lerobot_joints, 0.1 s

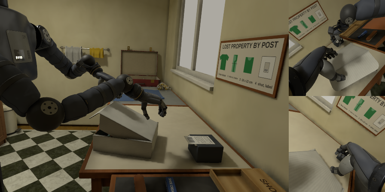R joints 46 8 -54 80 14 -56 43, 650 62 161, 23 20 -95, 92 27 28, 46, tips 15 16 124, 21 77 125, 4 77 125, -13 78 122, -28 79 110. L joints 16 54 -32 139 32 -64 46, 435 150 216, 16 -23 -96, -93 29 -23, 78, tips 15 0 125, 21 -94 126, 4 -93 126, -12 -94 121, -27 -92 108. Torso joints 741. Base. Camera 556 -754 442, 5 97 -23, 100 -4 5
{"right_j1.pos": 46.1, "right_j2.pos": 7.5, "right_j3.pos": -54.0, "right_j4.pos": 79.9, "right_j5.pos": 13.7, "right_j6.pos": -56.1, "right_j7.pos": 42.6, "right_grip.pos": 48, "right_thumb_x.pos": 15.2, "right_thumb_y.pos": 16.0, "right_thumb_z.pos": 124.3, "right_index_x.pos": 20.8, "right_index_y.pos": 77.0, "right_index_z.pos": 125.5, "right_middle_x.pos": 3.9, "right_middle_y.pos": 77.0, "right_middle_z.pos": 125.0, "right_ring_x.pos": -12.5, "right_ring_y.pos": 77.8, "right_ring_z.pos": 121.8, "right_little_x.pos": -27.8, "right_little_y.pos": 79.5, "right_little_z.pos": 109.5, "left_j1.pos": 16.2, "left_j2.pos": 54.0, "left_j3.pos": -32.0, "left_j4.pos": 138.9, "left_j5.pos": 31.5, "left_j6.pos": -64.1, "left_j7.pos": 45.6, "left_grip.pos": 81, "left_thumb_x.pos": 15.4, "left_thumb_y.pos": -0.3, "left_thumb_z.pos": 124.7, "left_index_x.pos": 20.9, "left_index_y.pos": -93.6, "left_index_z.pos": 125.7, "left_middle_x.pos": 4.2, "left_middle_y.pos": -92.9, "left_middle_z.pos": 125.6, "left_ring_x.pos": -12.3, "left_ring_y.pos": -93.9, "left_ring_z.pos": 121.3, "left_little_x.pos": -27.0, "left_little_y.pos": -91.8, "left_little_z.pos": 108.2, "t1.pos": 740.6, "forward.pos": 0.0, "left.pos": 0.0, "turn_left.pos": 0.0}

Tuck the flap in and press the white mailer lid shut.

{"right_j1.pos": 47.7, "right_j2.pos": 3.6, "right_j3.pos": -53.6, "right_j4.pos": 71.2, "right_j5.pos": 13.4, "right_j6.pos": -53.7, "right_j7.pos": 42.8, "right_grip.pos": 48, "right_thumb_x.pos": 15.4, "right_thumb_y.pos": 16.0, "right_thumb_z.pos": 124.4, "right_index_x.pos": 20.8, "right_index_y.pos": 77.2, "right_index_z.pos": 125.5, "right_middle_x.pos": 3.9, "right_middle_y.pos": 77.1, "right_middle_z.pos": 125.4, "right_ring_x.pos": -12.6, "right_ring_y.pos": 77.3, "right_ring_z.pos": 121.8, "right_little_x.pos": -27.7, "right_little_y.pos": 79.3, "right_little_z.pos": 109.5, "left_j1.pos": 17.3, "left_j2.pos": 49.8, "left_j3.pos": -34.3, "left_j4.pos": 138.9, "left_j5.pos": 27.7, "left_j6.pos": -69.6, "left_j7.pos": 47.9, "left_grip.pos": 81, "left_thumb_x.pos": 15.4, "left_thumb_y.pos": -0.4, "left_thumb_z.pos": 124.8, "left_index_x.pos": 20.9, "left_index_y.pos": -93.8, "left_index_z.pos": 125.7, "left_middle_x.pos": 4.3, "left_middle_y.pos": -93.1, "left_middle_z.pos": 125.6, "left_ring_x.pos": -12.2, "left_ring_y.pos": -93.2, "left_ring_z.pos": 122.0, "left_little_x.pos": -27.6, "left_little_y.pos": -94.5, "left_little_z.pos": 106.8, "t1.pos": 740.6, "forward.pos": 0.0, "left.pos": 0.0, "turn_left.pos": 0.0}
